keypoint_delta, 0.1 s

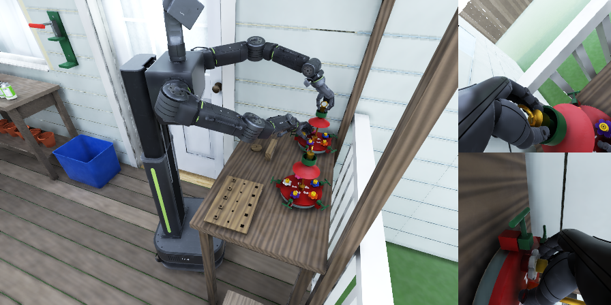R 413 725 1047, 69 70 -18, 30 -5 95, 45, tips 8 12 104, 14 70 105, 3 69 105, -10 70 102, -23 71 92. L 450 548 1029, -1 100 1, -88 -2 47, 18, tips 13 -24 104, 20 -54 105, 5 -55 105, -8 -33 50, -18 -33 45. Base. Camera 774, 0 62 78, 100 0 0

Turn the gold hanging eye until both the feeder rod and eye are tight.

R501507499497500493500501502t504499500i504499501m500500500r500500500l500501500 L502501502523500500481499497t500486496i499506498m500507498r500499499l500499498 B500500500
